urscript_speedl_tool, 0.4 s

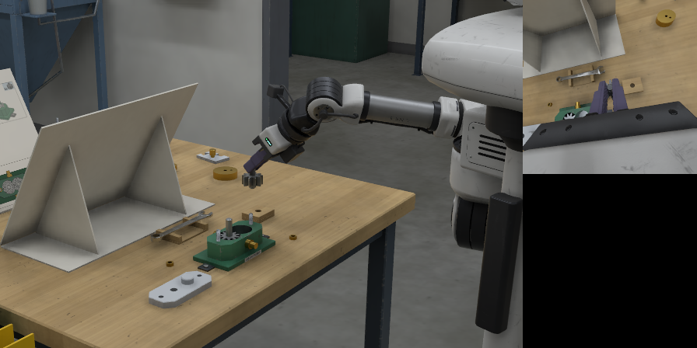R -14 547 1631, -58 70 42, 59 0 81, 11. Base. Camera 683, 0 33 94, 100 0 0

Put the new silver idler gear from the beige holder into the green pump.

speedl(in_tool([-0.077, -0.202, -0.049, 0.00, 0.00, 0.00]), a=5)
rq_move(255)
set_base([0.000, 0.000, 0.000])
